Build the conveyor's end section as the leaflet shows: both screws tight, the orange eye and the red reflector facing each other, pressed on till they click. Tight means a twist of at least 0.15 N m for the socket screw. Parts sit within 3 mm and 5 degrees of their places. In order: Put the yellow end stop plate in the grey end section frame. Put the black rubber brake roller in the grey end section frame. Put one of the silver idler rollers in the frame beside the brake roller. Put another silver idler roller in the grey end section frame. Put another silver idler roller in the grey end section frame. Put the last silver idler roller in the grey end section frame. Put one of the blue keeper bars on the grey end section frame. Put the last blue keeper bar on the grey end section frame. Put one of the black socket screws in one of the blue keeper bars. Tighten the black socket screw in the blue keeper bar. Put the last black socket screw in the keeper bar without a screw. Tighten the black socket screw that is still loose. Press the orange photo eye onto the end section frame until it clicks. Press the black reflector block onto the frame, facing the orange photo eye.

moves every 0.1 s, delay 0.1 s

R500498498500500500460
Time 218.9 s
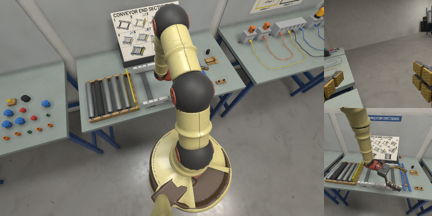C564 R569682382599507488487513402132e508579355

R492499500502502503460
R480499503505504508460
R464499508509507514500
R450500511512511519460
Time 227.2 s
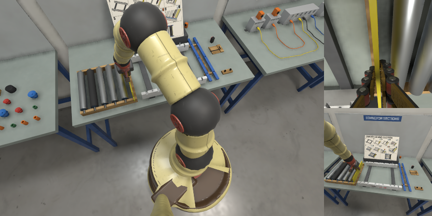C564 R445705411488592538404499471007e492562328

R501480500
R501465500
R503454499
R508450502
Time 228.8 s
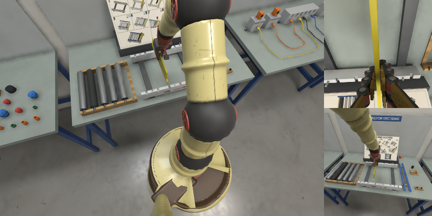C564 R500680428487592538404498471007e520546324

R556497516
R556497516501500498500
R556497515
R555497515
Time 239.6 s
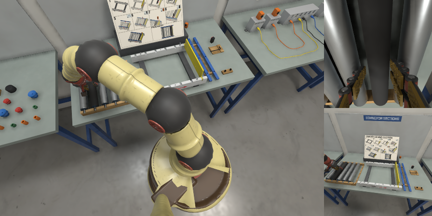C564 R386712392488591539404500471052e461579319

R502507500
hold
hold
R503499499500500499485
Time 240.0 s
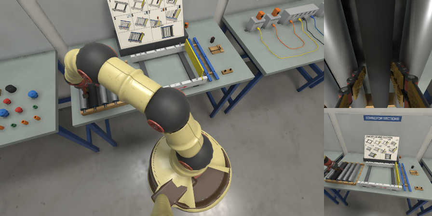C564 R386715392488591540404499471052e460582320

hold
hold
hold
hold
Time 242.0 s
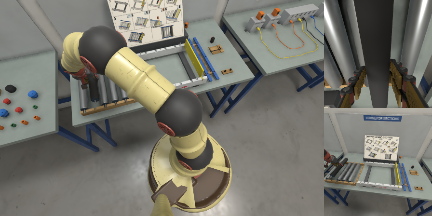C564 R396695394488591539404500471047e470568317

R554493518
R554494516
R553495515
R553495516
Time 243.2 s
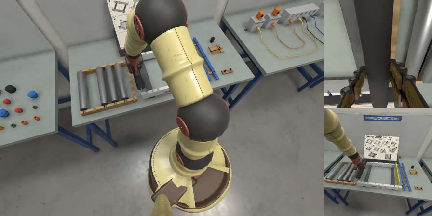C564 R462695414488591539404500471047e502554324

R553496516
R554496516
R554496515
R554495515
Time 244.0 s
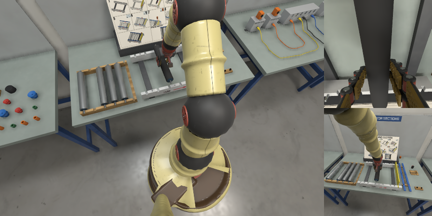C564 R506695428487591539405499470047e522553331

R553496514
R552496514
R549497513
R540504510
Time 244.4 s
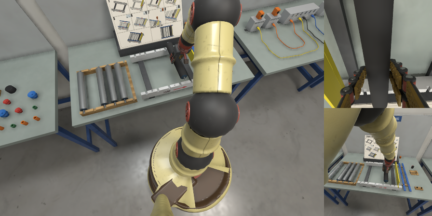C564 R530695436487591539405499470047e534558334

R528510507
R514512502
R504509499
Re500503511
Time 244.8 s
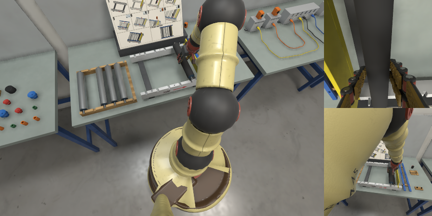C564 R538701438487591539404499470047e537562337

R499497498
hold
hold
hold
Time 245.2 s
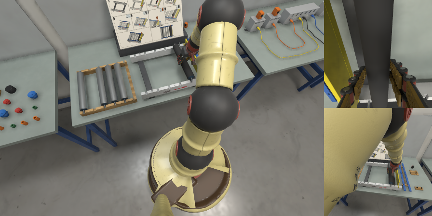C564 R538702438488591539404500470047e537563339

hold
R499495497
R498495497
hold
hold
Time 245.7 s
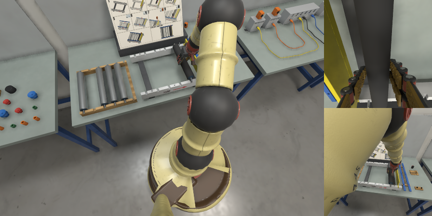C564 R538702438488591539404500471047e537563339

hold
R500499498
R499503498
R499505498
R500505498
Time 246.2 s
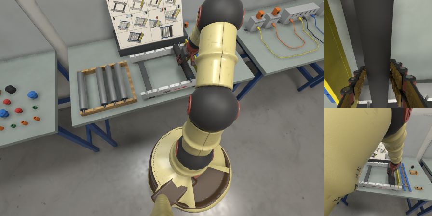C564 R538703438487591539404500471047e537564339

R500504497
R500503497
hold
hold
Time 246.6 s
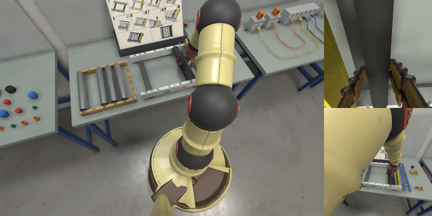C564 R537707438487591539404499471047e537566340

hold
hold
R500499499500500500514
R500498499500500500509
hold
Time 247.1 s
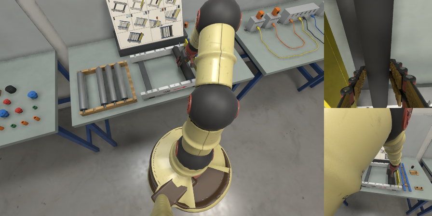C564 R537707438487591539404499470047e537566341

hold
hold
hold
hold
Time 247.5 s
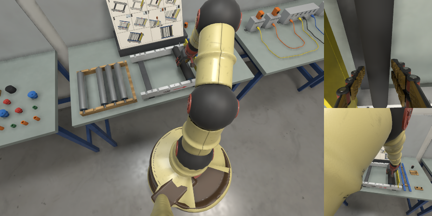C564 R537707439487591539404500470056e537566341

hold
hold
hold
R500499498
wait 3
R500491498
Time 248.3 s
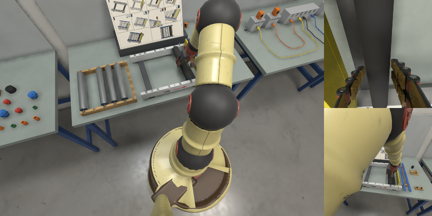C564 R537707438487591539404499470056e537566341

R500483498
R500471499
R497465497500500500495
R485469494
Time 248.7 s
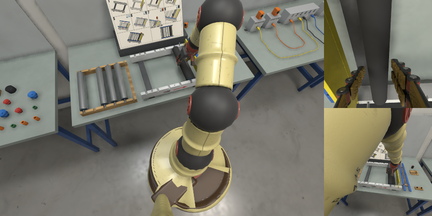C564 R537701438487591539404500470056e537562339

R472480490
R459493486500500500505
R451500484500500500500
R447503482499500500515
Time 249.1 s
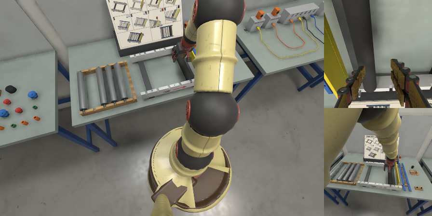C564 R527692435488591539404500471052e532555334

R447503482
R448503482
R448504481
R448503482500499501503
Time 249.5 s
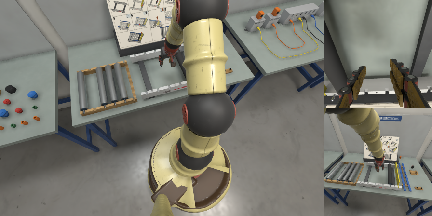C564 R505695428489592539404500471051e522553332

R447503482
R447503482500500501492
R447504482
R447504482
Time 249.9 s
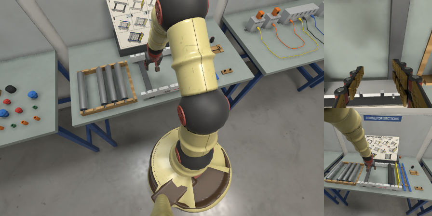C564 R483697421488591539404500471057e511552331

R447503482
R447503482
R448504482499500500500
R448504482e471512497
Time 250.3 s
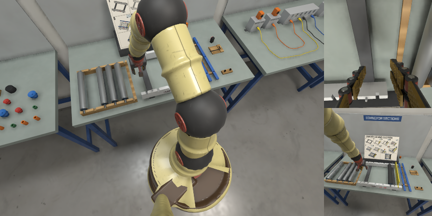C564 R461699414489591539404500471052e501556327

R449504483e471511499
R455503485
R462502487
R474501490
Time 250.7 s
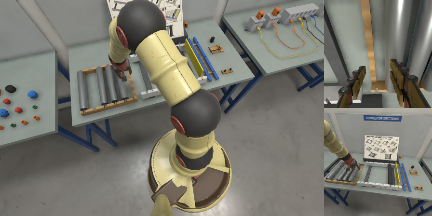C564 R440701408489592538404501471052e490560325

R485500494
R495499497
hold
hold
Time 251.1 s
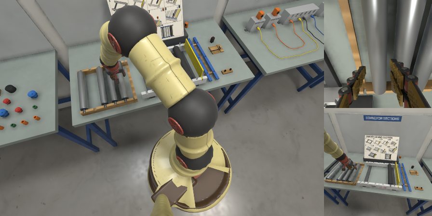C564 R432702405489592538404501471052e486561324

hold
R501499500
R501499501
R502499502
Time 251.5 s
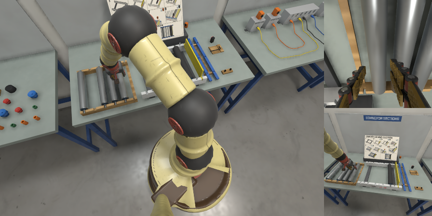C564 R432702405489592538404500471052e486561324

hold
hold
hold
R502506499
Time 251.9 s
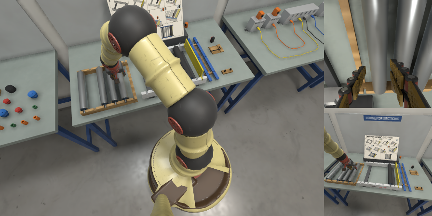C564 R432702406489592538404500471052e486562324

R502514499
R502523500
R501525500
R502522499
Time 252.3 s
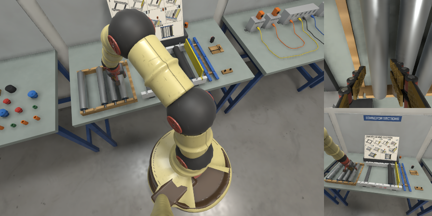C564 R432707406489592538404500471052e484565326

R502515499
R502507499
hold
hold
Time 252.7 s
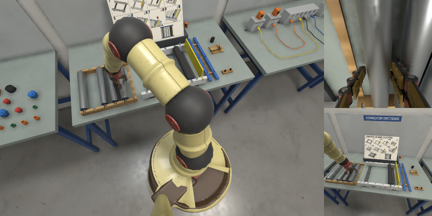C564 R432715406489592538404500471052e483571328

R501499499500500500485
hold
hold
hold
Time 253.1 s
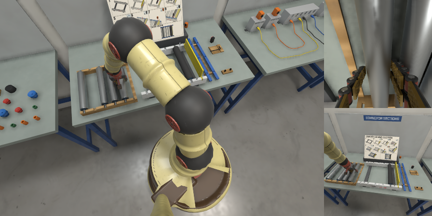C564 R432715406489592538404500471051e483571328

hold
hold
hold
hold
